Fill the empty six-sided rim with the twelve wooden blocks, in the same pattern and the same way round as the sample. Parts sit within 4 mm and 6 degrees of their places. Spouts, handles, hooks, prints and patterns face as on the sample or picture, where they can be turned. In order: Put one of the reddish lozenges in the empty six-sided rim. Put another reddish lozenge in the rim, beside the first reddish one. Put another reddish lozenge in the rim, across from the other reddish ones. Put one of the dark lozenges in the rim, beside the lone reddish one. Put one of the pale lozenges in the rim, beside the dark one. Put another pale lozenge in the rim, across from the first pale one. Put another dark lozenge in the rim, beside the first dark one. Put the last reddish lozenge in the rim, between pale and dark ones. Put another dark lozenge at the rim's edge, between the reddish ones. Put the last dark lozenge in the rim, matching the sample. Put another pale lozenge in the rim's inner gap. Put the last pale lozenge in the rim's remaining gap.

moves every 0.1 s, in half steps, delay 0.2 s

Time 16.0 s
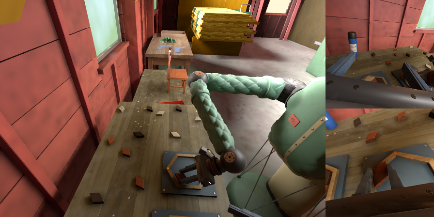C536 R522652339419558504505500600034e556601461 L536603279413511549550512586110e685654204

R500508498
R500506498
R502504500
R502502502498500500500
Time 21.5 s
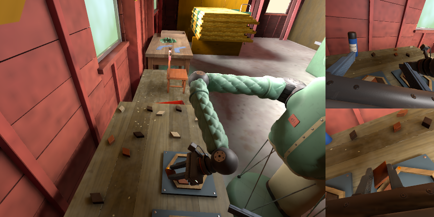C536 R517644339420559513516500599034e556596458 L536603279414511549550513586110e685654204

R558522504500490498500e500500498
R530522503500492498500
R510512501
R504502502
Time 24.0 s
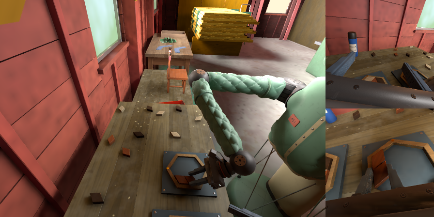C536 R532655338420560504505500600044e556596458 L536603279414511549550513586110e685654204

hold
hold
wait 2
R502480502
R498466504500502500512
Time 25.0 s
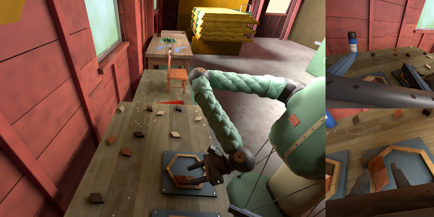C536 R527649341420559509511500599052e557594460 L536603279414511549550512586110e685654204

R403492563500526500500e501506514
R406494561500526500500e501508510
R401494563500528502500
R406494559500526502500
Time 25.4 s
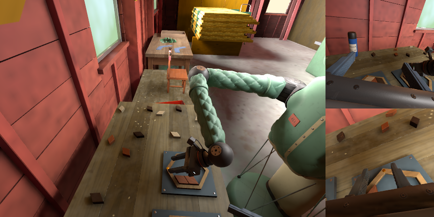C536 R506648354423560524529500596052e557593465 L536604279413511549550512586110e685654204

R408498559500526500500
R406498561500526500500
R404498561500526502500
R404498559500526502500e497510474
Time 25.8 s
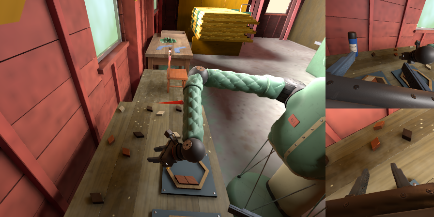C536 R486648366429560538547500588052e557595466 L536603279413511549550513586110e685654204

R406498559500526502500e495512465
R408498557500526502500
R410502559500524502500
R408504557500524502500
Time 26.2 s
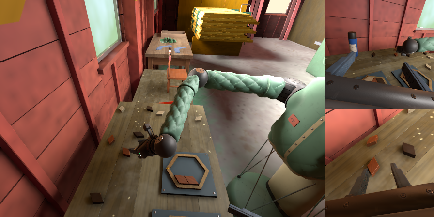C536 R465648379438559552564500577052e557597462 L536603279413511549550513586110e685654204

R408506557500526500500
R410506557500526500500
R419510550500522502500
R434514542500518502500
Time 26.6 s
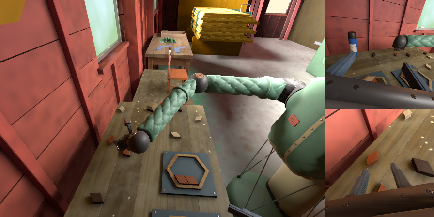C536 R445650391450559563578499563052e556602452 L536603279413511549550512586110e685654204

R457518530500514502500
R478516516502508502500
R493512507
hold
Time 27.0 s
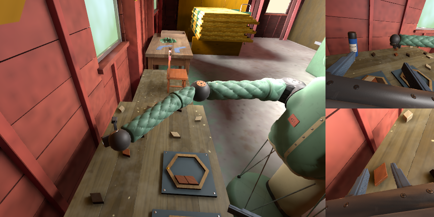C536 R434654397457559568584500554052e556607440 L536603279413511549550512586110e685654204

hold
hold
R502508502498502500500
R502516504498502500478
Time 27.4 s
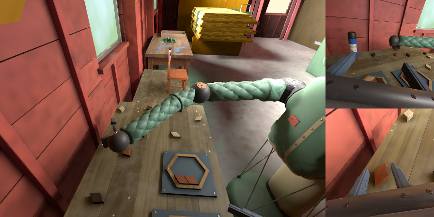C536 R434655397456558568584500554052e556607440 L536603279414511549550513586110e685654204

R502512504
hold
hold
hold
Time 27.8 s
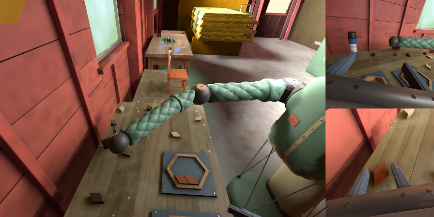C536 R433658398457559568585500553034e556609439 L536603279413511549550512586110e685654204

R504498502
R504498502
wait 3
R508476501
R518456498500498500500
R545446488500488500500
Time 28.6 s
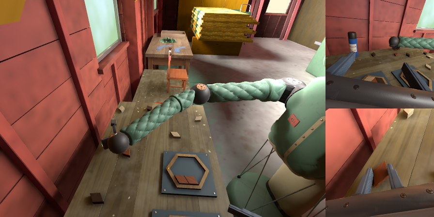C536 R433658398457559568585500553034e556608440 L536603279413511549550512586110e685654204

R572454481500480500500
R591462477498476500500
R597474471498476500500
R600482468500476498500
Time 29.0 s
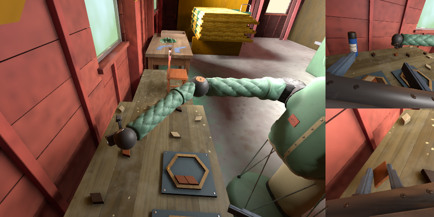C536 R444648395450559564579501562034e556599457 L536603279414511549550513586110e685654204

R597488469500476498500
R601490470500476498500
R601492470500476500500
R604492468500474500500
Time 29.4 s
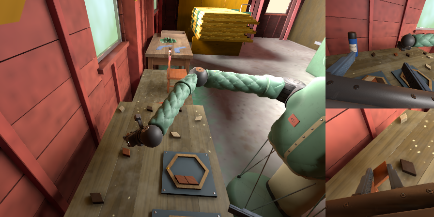C536 R465645388439559553566500575034e558595471 L536604279414511549550512586110e685654204

R601494470500474498500e505494527
R604496468500474498500e504494519
R604498466500474498500e504492517
R602500468500476500500
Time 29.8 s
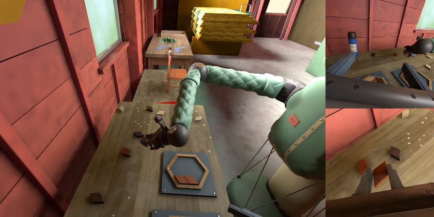C536 R486643381430559541550500586034e560592480 L536603279414511549550513586110e685654204

R604500468498476500500
R602502468498474498500
R602502468500474498500e500500500
R604506468500474500500e499500492
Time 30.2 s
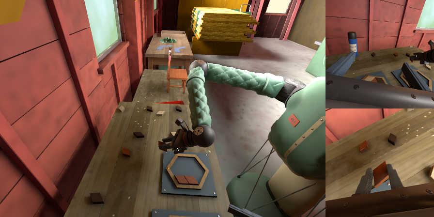C536 R507644374424559527534501594034e561591484 L536603279414511549550512586110e685654204

R602508468500474500500e497504490
R593512471500476500500e497506492
R577512477500480500500
R552516485500486498500
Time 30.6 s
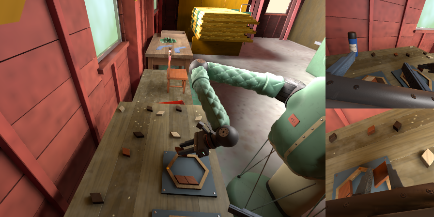C536 R529645367420559512515500599034e561590484 L536603279414511549550513586110e685654204

R531516491500490498500
R514510497
hold
hold
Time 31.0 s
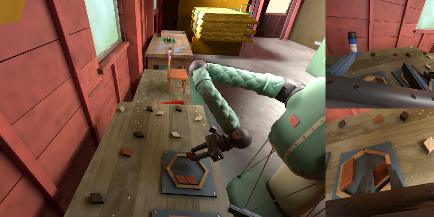C536 R538649364420559504505500600034e560592483 L536603279414511549550512586110e684654204

hold
hold
R500498500
hold
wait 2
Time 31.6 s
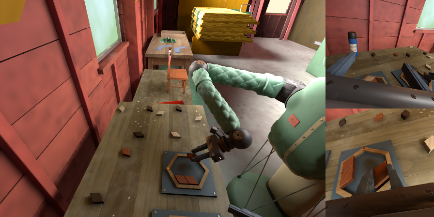C536 R538649363420559504505500600034e560592483 L536603279414511549550512586110e685654204

R502498502
R502500502
R502504502
R502508502
R502508502
R502508502
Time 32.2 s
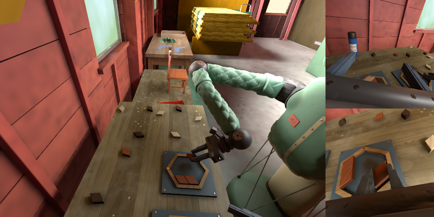C536 R538650363420559504505500600034e560593483 L536603279414511549550513586110e685654204

R502510502
R504510504
R504508504
R504506504
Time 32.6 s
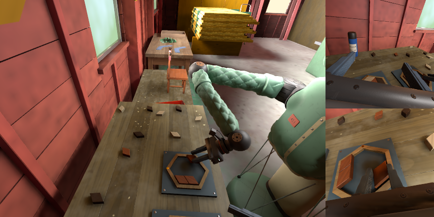C536 R538653364420559504505500600034e560595483 L536603279413511549550513586110e685654204

R504506504
R504504504
hold
R502500502
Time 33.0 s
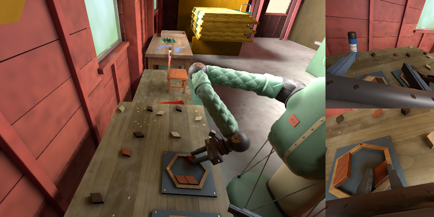C536 R538655364420559504505500600034e560596483 L536603279414511549550513586110e685654204

hold
hold
R502498502
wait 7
R502496502500500500510
R502496502500500500506
hold
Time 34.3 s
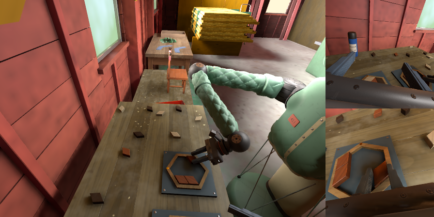C536 R539655364420559504505500600034e560596483 L536603279414511549550513586110e685654204

hold
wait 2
R502484502
R501470506500502500513
R499466530500504500500
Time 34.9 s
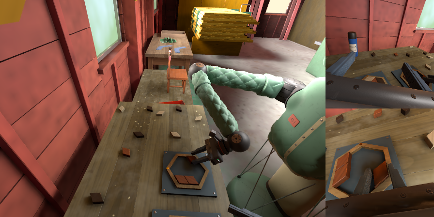C536 R539654364420559504505500600040e560595483 L536603279414511549550513586110e685654204

R498472556498508500500
R496480584498510500500e521492568
R496488602500512500500e526496579
R493492610500514498500e531500590
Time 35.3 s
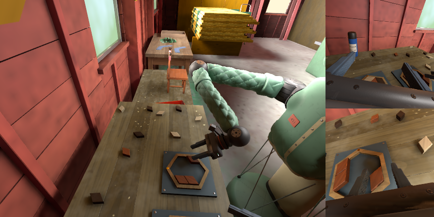C536 R538648372420560507509501600053e563592493 L536603279414511549550512586110e684654204

R495494610500514498500e535500592
R495498608500512500500e539502588
R495498608500512500500e543506589
R495498608500514498500e546510587
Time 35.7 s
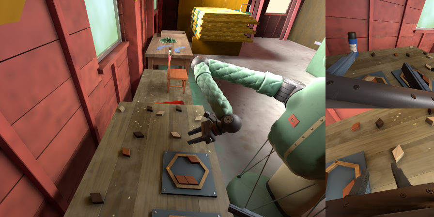C536 R537647395421560514518501598053e571592513 L536603279414511549550513586110e685654204

R493500608500514498500e550508585
R493500608500514498500e552508580
R495500608500514500500e556510580
R495500610500514500500e561510578
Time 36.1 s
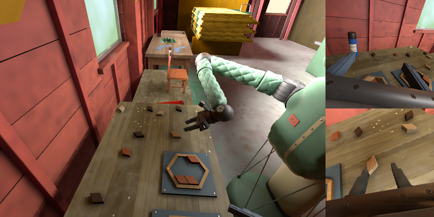C536 R535648417424561521527501596053e582593532 L536603279414511549550513586110e685654204

R495504608500512498500e563510573
R495504610500512498500e567510571
R496504606500514500500e566514569
R496506606498514500500e568516563
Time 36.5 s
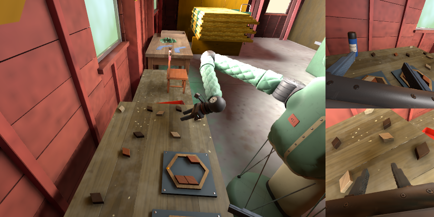C536 R533649440427562528536500593053e597594549 L536603279414511549550513586110e685654204

R494510606500514498500e567518559
R497514596500512498500e560518548 L502498502
R496516582500510500500e550516539
R499520554500506500500e528514519
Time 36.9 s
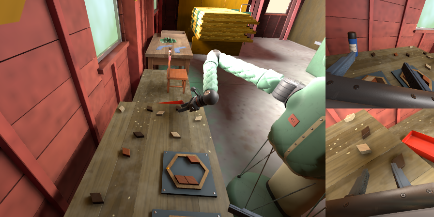C536 R532651462430563535545500589053e612598562 L536603279414511549550513586110e685654204

R501520528500504500500
R501512510
R502504504500502500500
hold
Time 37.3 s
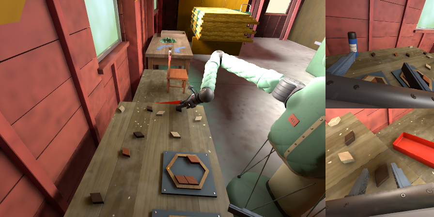C536 R532655472432563538549500587053e617600566 L536604279413511549550512586110e685654204

hold
R500508502
R498516502500498500477
R498514502
